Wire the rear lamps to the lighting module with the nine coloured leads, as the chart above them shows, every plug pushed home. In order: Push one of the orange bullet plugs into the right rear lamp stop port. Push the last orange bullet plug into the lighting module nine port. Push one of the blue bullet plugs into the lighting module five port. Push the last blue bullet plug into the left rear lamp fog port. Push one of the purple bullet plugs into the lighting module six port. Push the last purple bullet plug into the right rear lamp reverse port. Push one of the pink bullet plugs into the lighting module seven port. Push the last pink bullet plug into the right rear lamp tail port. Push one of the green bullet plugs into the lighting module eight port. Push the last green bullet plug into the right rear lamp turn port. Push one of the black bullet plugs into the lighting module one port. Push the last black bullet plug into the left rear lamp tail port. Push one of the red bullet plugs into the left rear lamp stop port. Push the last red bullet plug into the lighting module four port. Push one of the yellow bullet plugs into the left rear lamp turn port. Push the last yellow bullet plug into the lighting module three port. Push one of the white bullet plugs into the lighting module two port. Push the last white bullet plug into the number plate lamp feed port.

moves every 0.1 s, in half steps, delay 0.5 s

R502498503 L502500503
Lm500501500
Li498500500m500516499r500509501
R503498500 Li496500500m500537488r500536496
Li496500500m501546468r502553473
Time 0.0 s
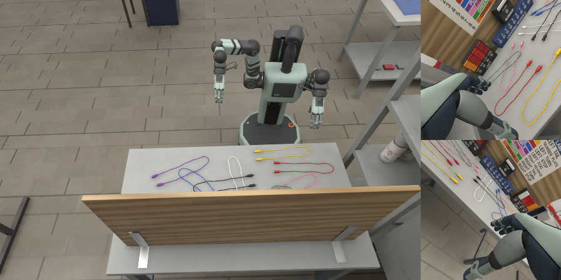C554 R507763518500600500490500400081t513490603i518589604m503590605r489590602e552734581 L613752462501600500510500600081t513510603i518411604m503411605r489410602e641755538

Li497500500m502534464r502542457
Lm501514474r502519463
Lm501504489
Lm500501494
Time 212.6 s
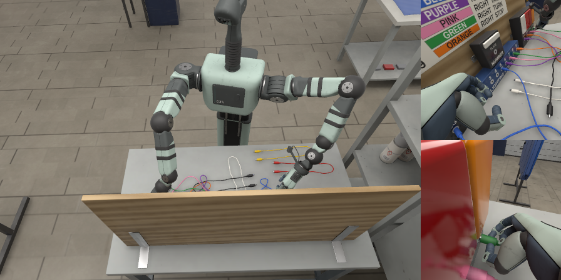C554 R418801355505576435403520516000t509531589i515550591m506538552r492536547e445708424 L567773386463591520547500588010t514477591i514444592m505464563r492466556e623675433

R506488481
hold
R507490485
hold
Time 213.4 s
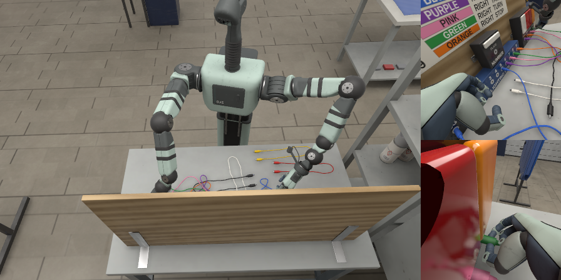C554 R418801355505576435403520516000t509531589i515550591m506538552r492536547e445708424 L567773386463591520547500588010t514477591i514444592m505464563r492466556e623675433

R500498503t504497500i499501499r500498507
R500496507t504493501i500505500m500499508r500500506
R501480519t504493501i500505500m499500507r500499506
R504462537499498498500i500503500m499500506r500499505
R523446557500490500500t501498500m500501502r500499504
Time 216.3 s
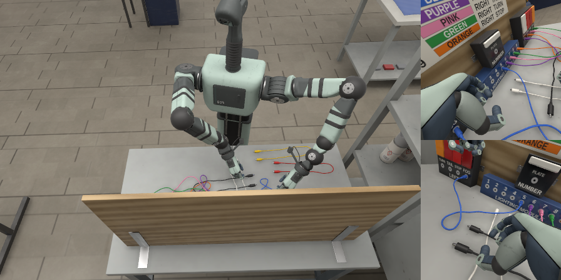C554 R535799416551586504509500400010t515523590i515555592m505537563r492534556e466704422 L568773386463591520547500588010t514477591i514444592m505464563r492466556e623675433

hold
R498502501500498500500
R502506499499494498500e493508500
R504508499499490498500e490510500
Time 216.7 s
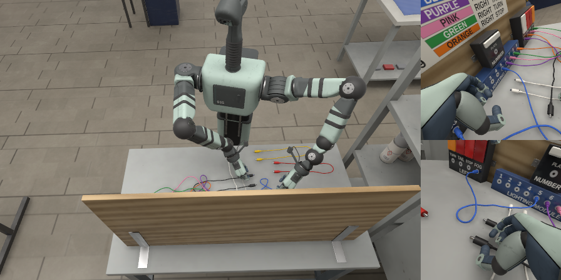C554 R538806417551586505510500401010t515523590i515555592m505537563r492534556e467713421 L567773386463591520547500588010t514477591i514444592m505464563r492466556e623675433

R506506498500490497500e488514501
R504506499500492500500
R503508500
R501510504
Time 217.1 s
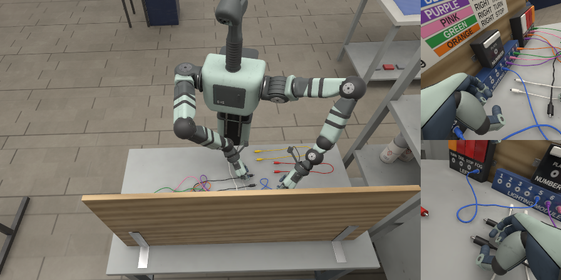C554 R538807417551586506512500401010t515523590i515555592m505537563r492534556e467714421 L568773386463591520547500588010t514477591i514444592m505464563r492466556e623675433

R500510503
R500510503
R500508503
R500508503
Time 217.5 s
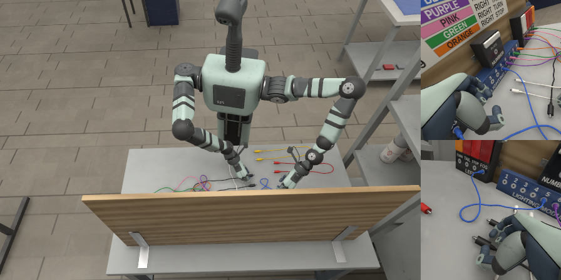C554 R539809416551586509518500402010t515523590i515555592m505537563r492534556e466716422 L568773386463591520547500588010t514477591i514444592m505464563r492466556e623675433

R500498503
Rm500499500
hold
R498500501
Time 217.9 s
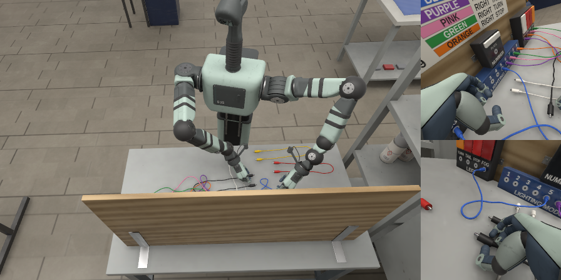C554 R540811416551586509517500402010t515523590i515555592m505537562r492534556e466717422 L568773386463591520547500588010t514477591i514444592m505464563r492466556e623675433

hold
hold
Ri500499500
Rt500504500i500496500
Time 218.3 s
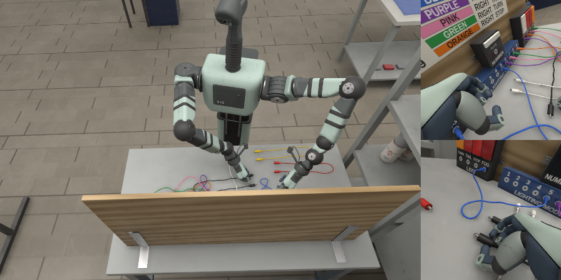C554 R540811416550586509517500402010t515523590i515555592m505536562r492534555e466717422 L568773386463591520547500588010t514477591i514444592m505464563r492466556e623675433

Ri500495500
Rt500504500i501495500
Ri501495500
Rt499498500i500498500
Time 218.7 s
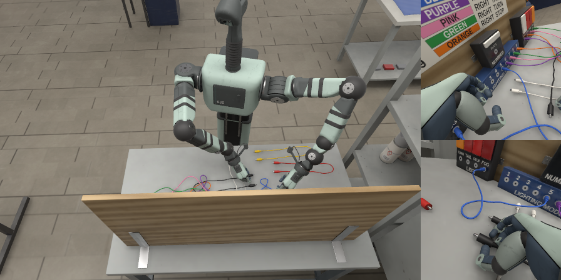C554 R540811416551586509517500402010t515523590i515555592m505536562r492534555e466717422 L568773386463591520547500588010t514477591i514444592m505464563r492466556e623675433

Rt500503498i501495497m500500499r500500499
Rt501509495i502490494m500500498r500500497
Rt501513494i502488493m500500497
Rm500500497
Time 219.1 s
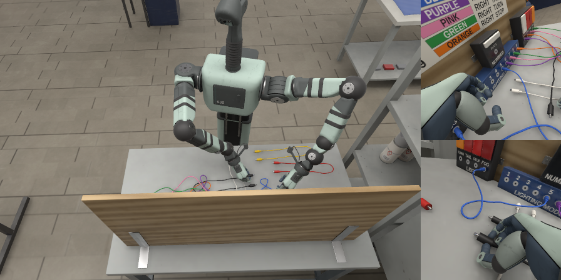C554 R540811416551586509517500402004t515527591i515550592m505536562r492534555e466717422 L568773386463591520547500588010t514477591i514444592m505464563r492466556e623675433

Rm500500497r500500498
Rt502512494m500500497r500500498
Rt502513494r500500498
Ri498489494m500500497r500500498
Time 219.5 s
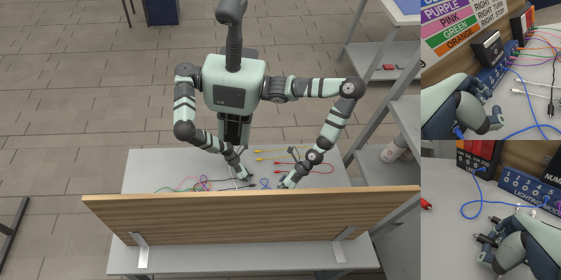C554 R540811416551586509517500402003t515527590i517548591m505536560r492534553e466717422 L568773386463591520547500588010t514477591i514444592m505464563r492466556e623675433

hold
Ri498488493r500501498
R500492503t503516491i498486491m500501499
R497470502t504519489i500483489m500501499r500501498
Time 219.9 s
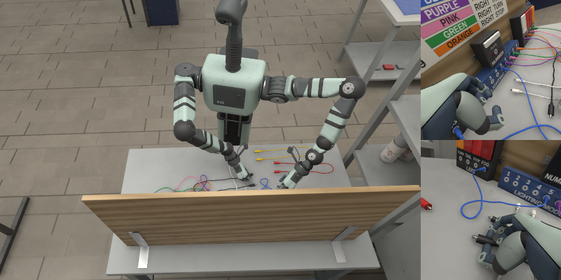C554 R540811416551586509517500402002t514527591i519548591m505536556r492534551e466717422 L568773386463591520547500588010t514477591i514444592m505464563r492466556e623675433

R496442501500502497500i501482488m500501499
R486412498503504490500t504520488i503482487m500501499r500501499
R477390494507508483500
R465382488512514472500r500501499
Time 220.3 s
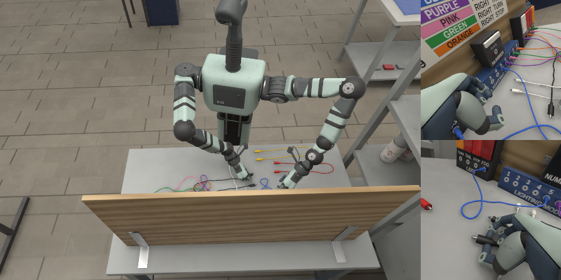C554 R540810416551586509517500402002t513527591i518547592m505536554r492535549e466717422 L568773386463591520547500588010t514477591i514444592m505464563r492466556e623675433

R459384483515520462500
R457386474515524455500e390466535
R459388465514526454500e395476542
R459392455512526455500
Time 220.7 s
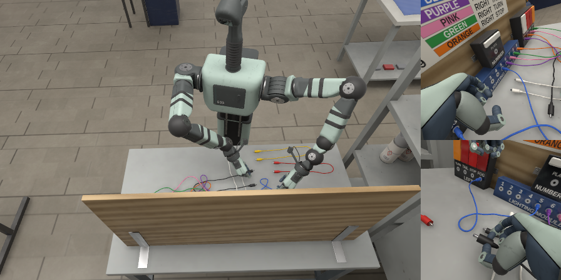C554 R538794415556582509514501401003t513527591i516547592m505538553r492536547e458705422 L568773386463591520547500588010t514477591i514444592m505464563r492466556e623675433

R460394453509526454500
R462394453509528454500
R463392458507530454500
R466390465504530453500
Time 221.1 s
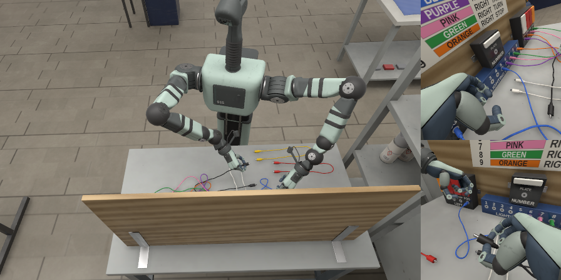C554 R530769410579561506499510400003t513527591i515547592m505538553r492536547e437695429 L567773386463591520547500588010t514477591i514444592m505464563r492466556e623675433

R467388474499528454500
R470384482490520458500
R472382488481512462500
R474380494471502466500
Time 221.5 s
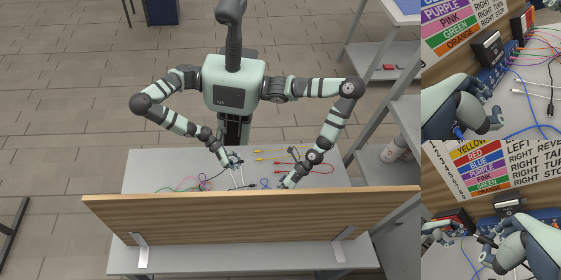C554 R523746399594533491484519403003t513527591i515547592m505538553r492536546e423691438 L568773386463591520547500588010t514477591i514444592m505464563r492466556e623675433

R477380499465496468500e469528522
R481378504461496472500e478530513
R484378509457500474500e491524501
R488378514451508478500
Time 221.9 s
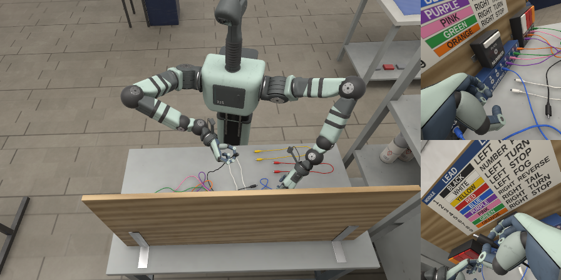C554 R518725394597506477476521405003t513527591i515547592m505538553r492536546e417689443 L568773386463591520547500588010t514477591i514444592m505464563r492466556e623675433

R491378519447516483500
R492378523448522488500
R487380531453520492500
R483386541464514494500
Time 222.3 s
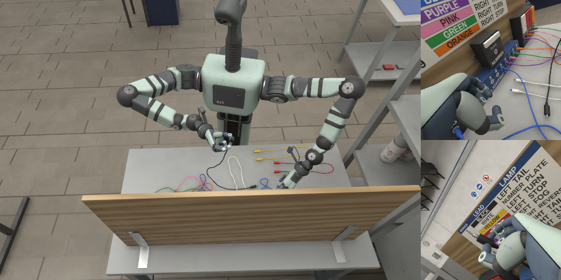C554 R513699394596480480480502402003t513527591i515547592m505538553r492536546e411693448 L567773386463591520547500588010t514477591i514444592m505464563r492466556e623675433

R480394548478508496500
R483410541489504498500
R487428526
R492460513
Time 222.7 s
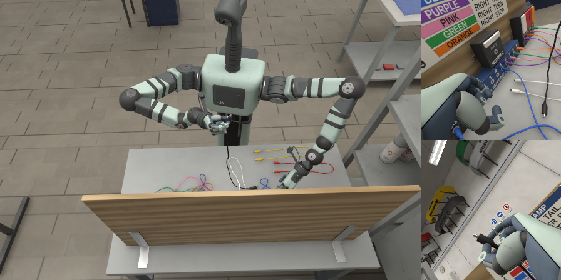C554 R511670398590462480467467412003t513527591i515547592m505538553r492536546e414694445 L568773386463591520547500588010t514477591i514444592m505464563r492466556e623675433

hold
hold
hold
hold
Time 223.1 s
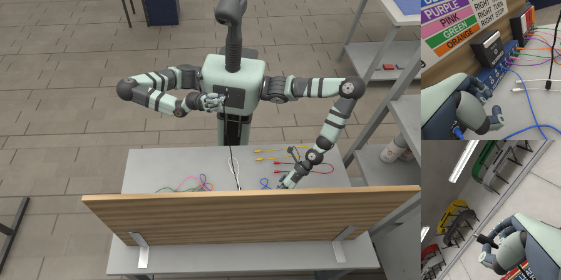C554 R508653405589458481463458417003t513527591i515547592m505538553r492536546e412685450 L568773386463591520547500588010t514477591i514444592m505464563r492466556e623675433

R499498506
R500498507
R500498507
hold
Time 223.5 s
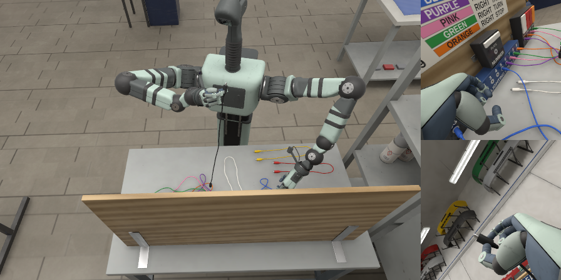C554 R507650405589458481463458417003t513527591i515547592m505538553r492536546e411681454 L568773386463591520547500588010t514477591i514444592m505464563r492466556e623675433

hold
R498500504
hold
hold
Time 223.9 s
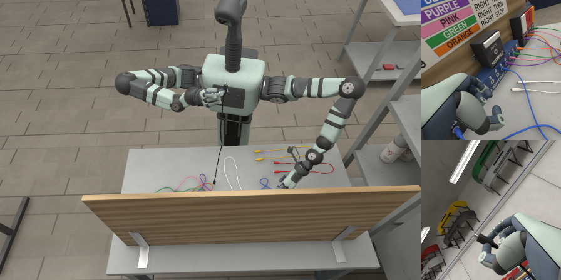C554 R508650406589458481463458417003t513527591i515547592m505538553r492536546e411681454 L568773386463591520547500588010t514477591i514444592m505464563r492466556e623675433

hold
hold
hold
hold
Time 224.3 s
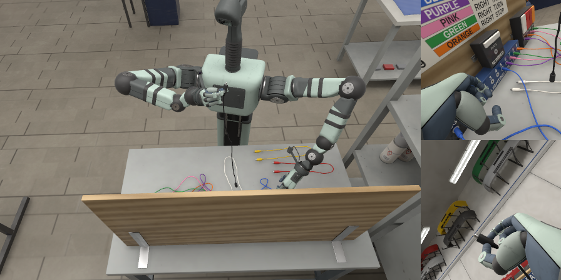C554 R508650406589458481463458417003t513527591i515547592m505538553r492536546e411681454 L568773386463591520547500588010t514477591i514444592m505464563r492466556e623675433

hold
hold
hold
hold
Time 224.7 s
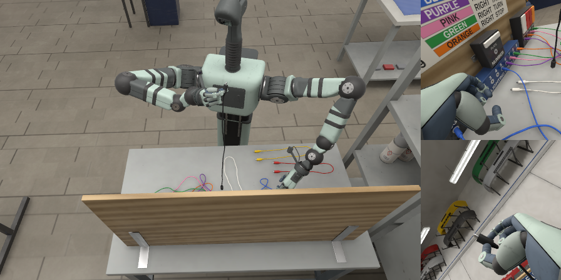C554 R508650406589458481463458417003t513527591i515547592m505538553r492536546e411681454 L568773386463591520547500588010t514477591i514444592m505464563r492466556e623675433

hold
hold
hold
hold
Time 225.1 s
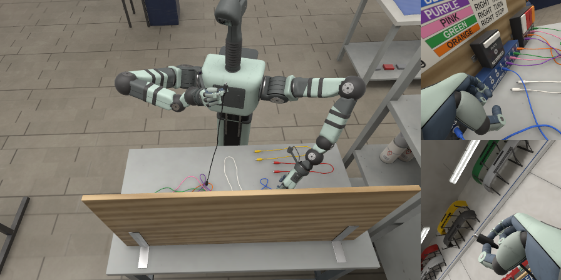C554 R508650406589458481463458417003t513527591i515547592m505538553r492536546e411681454 L568773386463591520547500588010t514477591i514444592m505464563r492466556e623675433

hold
hold
hold
hold
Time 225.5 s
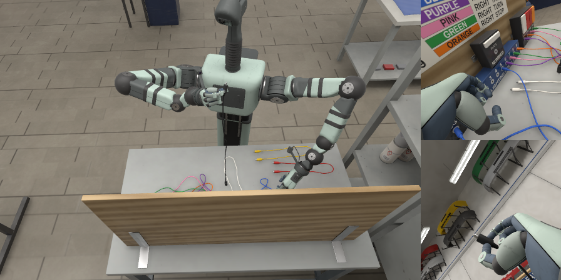C554 R508650406589458481463458417003t513527591i515547592m505538553r492536546e411681454 L568773386463591520547500588010t514477591i514444592m505464563r492466556e623675433

hold
hold
hold
hold
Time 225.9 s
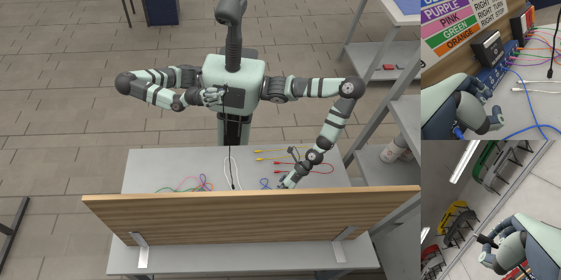C554 R508650406589458481463458417003t513527591i515547592m505538553r492536546e411681454 L568773386463591520547500588010t514477591i514444592m505464563r492466556e623675433

hold
hold
hold
hold
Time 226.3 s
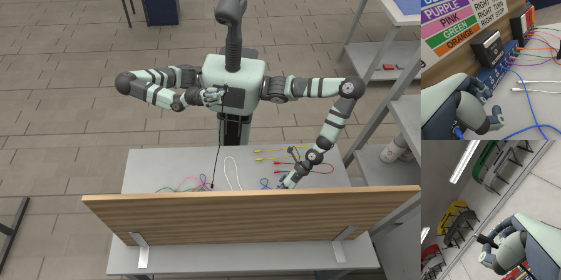C554 R508650406589458481463458417003t513527591i515547592m505538553r492536546e411681454 L568773386463591520547500588010t514477591i514444592m505464563r492466556e623675433

hold
hold
hold
hold
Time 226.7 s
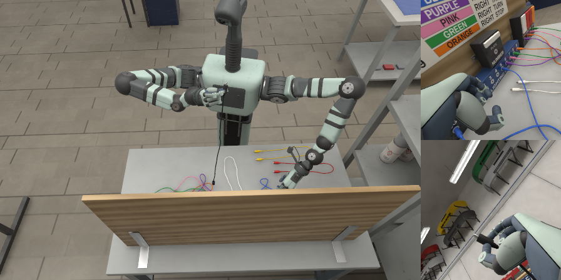C554 R508650406589458481463458417003t513527591i515547592m505538553r492536546e411681454 L568773386463591520547500588010t514477591i514444592m505464563r492466556e623675433

hold
hold
hold
hold
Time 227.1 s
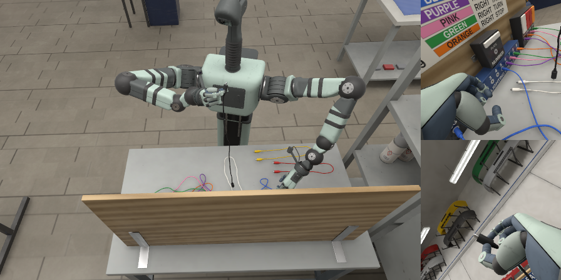C554 R508650406589458481463458417003t513527591i515547592m505538553r492536546e411681454 L568773386463591520547500588010t514477591i514444592m505464563r492466556e623675433

hold
hold
hold
hold
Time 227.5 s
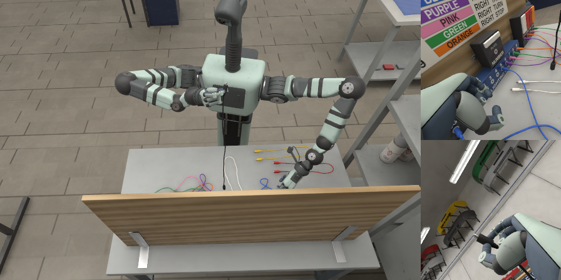C554 R508650406589458481463458417003t513527591i515547592m505538553r492536546e411681454 L568773386463591520547500588010t514477591i514444592m505464563r492466556e623675433

hold
hold
hold
hold
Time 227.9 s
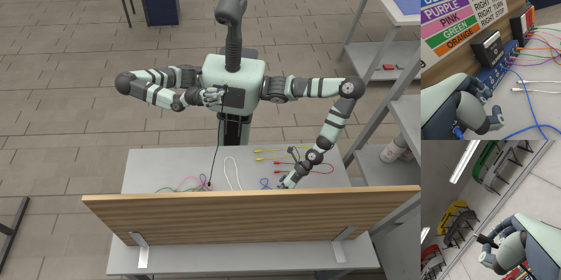C554 R508650406589458481463458417003t513527591i515547592m505538553r492536546e411681454 L568773386463591520547500588010t514477591i514444592m505464563r492466556e623675433

hold
hold
hold
hold
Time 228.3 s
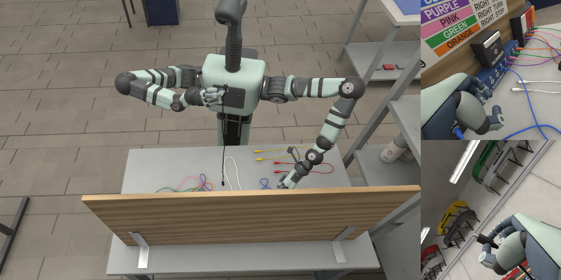C554 R508650406589458481463458417003t513527591i515547592m505538553r492536546e411681454 L568773386463591520547500588010t514477591i514444592m505464563r492466556e623675433

hold
hold
hold
hold
